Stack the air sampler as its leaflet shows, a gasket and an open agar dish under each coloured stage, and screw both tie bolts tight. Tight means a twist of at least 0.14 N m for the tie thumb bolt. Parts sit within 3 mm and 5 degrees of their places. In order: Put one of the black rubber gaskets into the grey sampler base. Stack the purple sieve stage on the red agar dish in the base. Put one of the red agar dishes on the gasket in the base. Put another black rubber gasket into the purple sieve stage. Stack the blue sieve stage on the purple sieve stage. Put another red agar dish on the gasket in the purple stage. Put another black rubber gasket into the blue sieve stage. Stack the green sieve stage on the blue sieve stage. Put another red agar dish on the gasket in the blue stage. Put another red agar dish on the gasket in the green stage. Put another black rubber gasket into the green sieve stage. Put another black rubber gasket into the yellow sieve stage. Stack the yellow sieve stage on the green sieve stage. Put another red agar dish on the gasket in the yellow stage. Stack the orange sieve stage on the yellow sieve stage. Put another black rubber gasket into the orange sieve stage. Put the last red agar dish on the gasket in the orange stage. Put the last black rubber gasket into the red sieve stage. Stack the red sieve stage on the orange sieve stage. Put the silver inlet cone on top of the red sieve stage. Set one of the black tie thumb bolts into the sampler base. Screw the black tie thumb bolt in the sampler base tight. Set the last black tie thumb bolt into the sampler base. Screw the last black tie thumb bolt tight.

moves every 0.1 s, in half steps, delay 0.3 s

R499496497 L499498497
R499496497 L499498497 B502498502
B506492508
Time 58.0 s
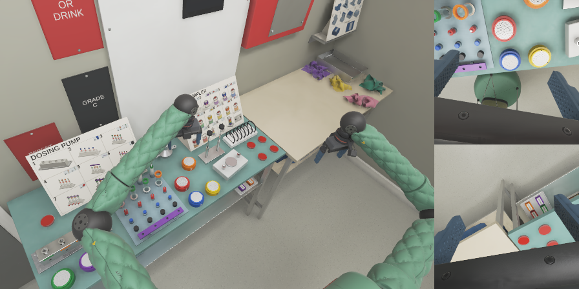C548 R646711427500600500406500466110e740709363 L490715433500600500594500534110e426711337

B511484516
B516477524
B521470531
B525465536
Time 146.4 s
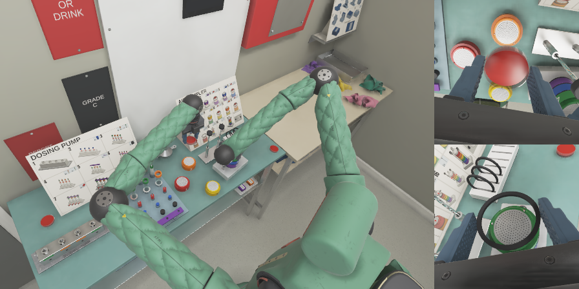C548 R552746466534557574591500458075e627644472 L496736461500600500581500558053e440698349

hold
hold
R499508497506500497500
R499520497512500495500
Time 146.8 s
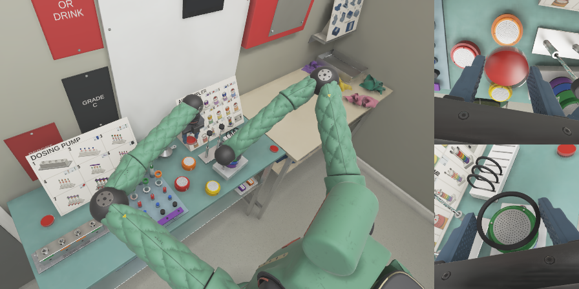C548 R552746465534558575591500459075e627644472 L496736461500600500581500558053e440698349

R499526497512500495500
R499526497506500497500
R499520497
R502516496
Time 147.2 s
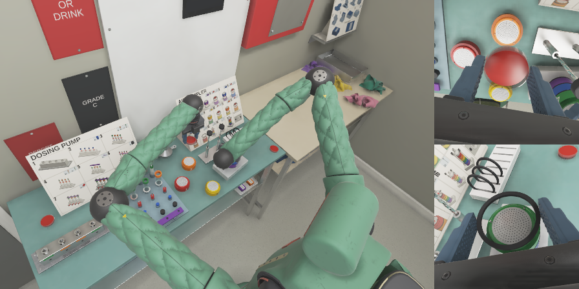C548 R552749466535553578591500459075e623645472 L496736461500600500581500558053e440698349

R503508495
R500502496500500500514
R499500497500500500513
hold
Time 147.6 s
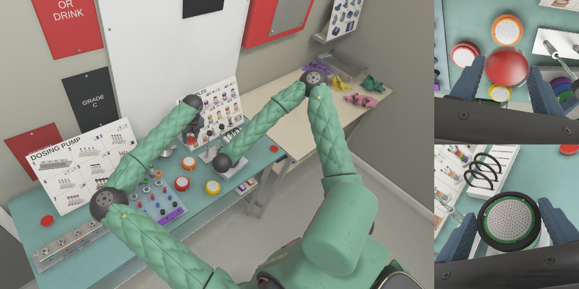C548 R552754466536551578591500459075e619648473 L496736461500600500581500558053e440698349

R499496497
hold
hold
hold
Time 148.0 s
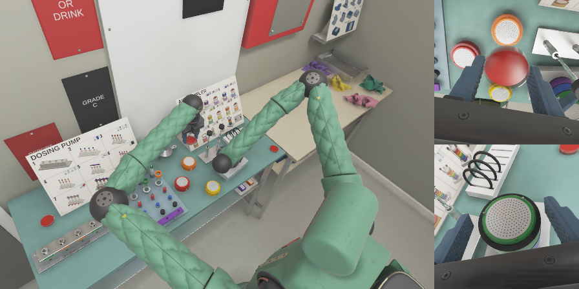C548 R552755466535551578591500459088e619649473 L496736461500600500581500558053e440698349

R500482496e496494495
R500466496497500501500e508484493
R500446496488504505500e539480498
R503428499481508510506e569482502
R507418508475510514500e589484502
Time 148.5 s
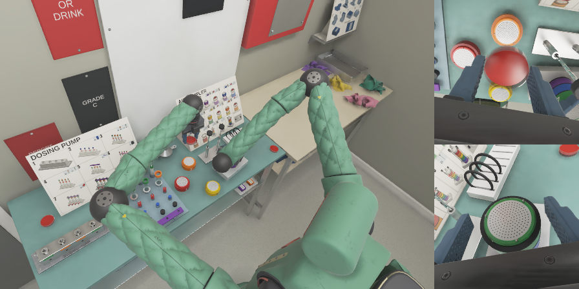C548 R552752466535551578591500459088e619647472 L496736461500600500581500558053e440698349

R508418515469510516500e597490501
R511420526468510517500
R513434536471510516500
R516448547471510516500
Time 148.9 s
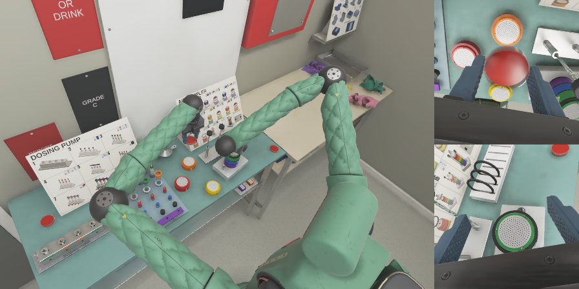C548 R553737467535566566589500454094e635642471 L496736461500600500581500558053e440698349

R518458557470510518500
R520472560469510520500e572542508
R521484563471510521500e563544508 L500494496
R521492563474510520500e556548509 L506478497
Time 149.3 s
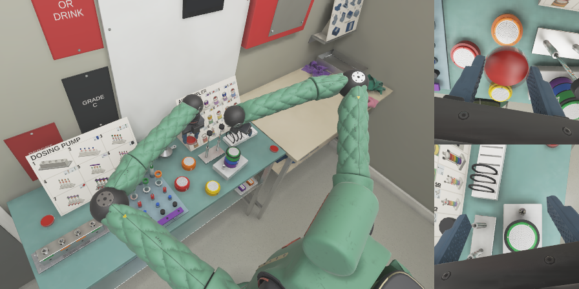C548 R556724476529584546585500447094e658643472 L496736461500600500581500558053e440699349

R520500560474510520500e545550510 L517462498
R521506563473510522500e540554510 L543454500
R521510563473510522500e537550508 L567456501
R520518560475510523500 L585464501
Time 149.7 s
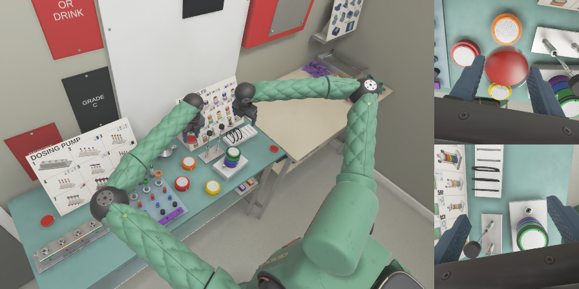C548 R561721491518595524581500441094e675652473 L497733461500600500581500558053e440698349

R517524558474510525500 L594472502
R515534553475510523500 L598482502
R513542549476510524500 L597488501
R510554541475510526500 L597498501
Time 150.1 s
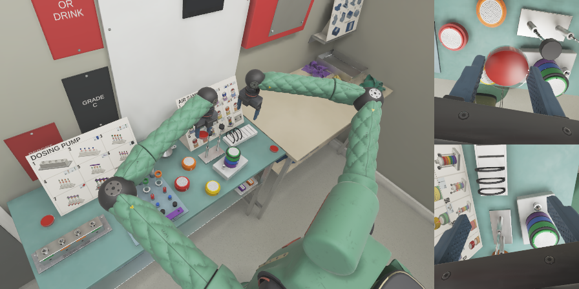C548 R565724504504600505576500435094e687663473 L510726462500600500581500558053e445693356

R508562536475512526500 L598508502e553504555
R505570525477512526500 L591528502
R501576516477510526500e505550507 L579544500
R498580508478510525500e501546507 L556560500
